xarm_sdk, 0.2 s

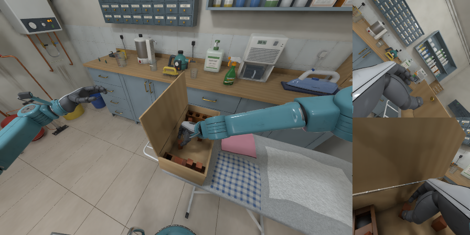R 468 19 949, -11 33 -94, 94 34 1, 14, tips 15 26 124, 15 68 125, 6 43 74. L 509 356 1147, -3 -99 13, -100 3 0, 47, tips 15 -16 124, 21 -78 126, 4 -78 125. Base. Head 6 43. Camera 141 8 1397, 73 7 -68, 10 -99 0
right.set_servo_cartesian([467.5, 19.2, 949.3, 179.7, -20.2, 110.1])
right.set_gripper_position(126)
right.move_thumb(14.8, 26.3, 124.2)
right.move_index(15.0, 68.1, 125.2)
right.move_middle(6.0, 43.1, 74.2)
left.set_servo_cartesian([509.2, 356.3, 1147.3, -1.1, -82.6, 89.6])
left.set_gripper_position(413)
left.move_thumb(15.5, -16.0, 124.1)
left.move_index(21.0, -77.8, 125.5)
left.move_middle(4.2, -77.5, 125.4)
base.move(0.0, 0.0, 0.0)
head.move(5.8, 43.1)

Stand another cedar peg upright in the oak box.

right.set_servo_cartesian([467.6, 19.3, 942.3, 179.7, -20.2, 109.6])
right.set_gripper_position(124)
right.move_thumb(15.0, 26.8, 124.3)
right.move_index(14.8, 68.0, 125.2)
right.move_middle(6.0, 43.2, 74.4)
left.set_servo_cartesian([509.1, 356.3, 1147.6, -1.1, -82.6, 89.6])
left.set_gripper_position(412)
left.move_thumb(15.5, -15.6, 124.1)
left.move_index(20.9, -78.4, 125.1)
left.move_middle(4.2, -77.4, 125.4)
base.move(-0.1, -0.2, 0.0)
